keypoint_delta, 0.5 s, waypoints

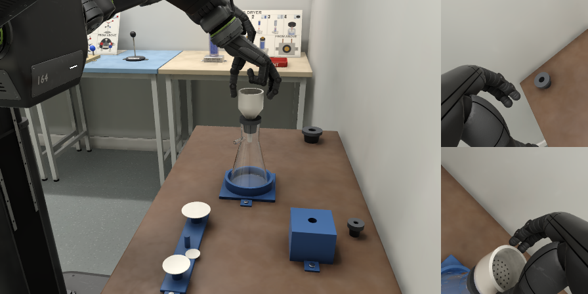R 62 204 730, -2 100 0, 100 2 -4, 60, tips 13 2 105, 20 75 105, 5 75 106, -8 33 55, -18 33 50. L 40 153 1031, 0 100 0, -100 0 8, 54, tips 13 -6 104, 20 -73 105, 6 -72 105, -8 -34 55, -18 -33 50. Camera 425, 0 41 91, 100 1 0

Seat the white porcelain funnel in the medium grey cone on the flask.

R466488431512501501489500499t500506500i499495500m500495499r500500500l500500500 L499500500506500500497499500t500500500i500500500m500500500r500501499l501500499
